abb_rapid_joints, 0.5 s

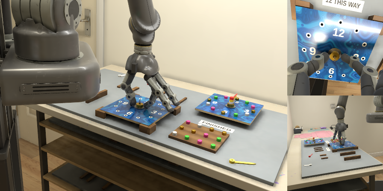R joints -56 34 -15 131 23 20 52, 352 258 63, 0 0 -100, 75 -66 0, 30, tips 0 -28 176, 30 124 157, 0 25 178, -30 124 157. Torso joints 820. Base. Camera 70 -727 487, 27 89 -36, 96 -26 6
MoveAbsJ [-55.5,34.2,-15.0,131.1,23.3,20.3,51.7], vmax, fine, tool0;
g_MoveTo 29.6;
Set_thumb [0.0,-27.7,176.2];
Set_index [30.3,124.3,157.3];
Set_middle [0.0,25.2,178.0];
Set_ring [-30.3,124.3,156.9];
Set_torso [819.9];
Set_base [0.0,0.0,0.0];

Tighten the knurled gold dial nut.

MoveAbsJ [-42.2,33.2,-0.8,130.7,-2.4,18.8,10.0], vmax, fine, tool0;
g_MoveTo 29.5;
Set_thumb [0.0,-27.6,176.3];
Set_index [30.3,123.6,158.0];
Set_middle [0.0,25.3,177.9];
Set_ring [-30.3,123.7,157.6];
Set_base [-0.2,0.0,0.0];
